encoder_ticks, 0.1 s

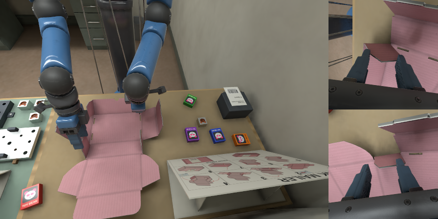R joints -15 7 83 -5 -70 -75, 545 -113 92, 36 1 -93, -93 -2 -36, 49. L joints -16 11 76 7 -109 -72, 398 93 85, -38 -1 -92, 92 0 -38, 49. Torso joints 824. Base. Camera 789 111 623, -55 13 -83, 12 99 8
1880,2130,2997,1988,1248,1191,49,1861,2178,2916,2130,805,1228,49,824,0,0,2048

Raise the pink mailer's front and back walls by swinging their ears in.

1863,2068,3029,1967,1310,1222,50,1868,2218,2829,2122,838,1216,50,822,0,0,2048
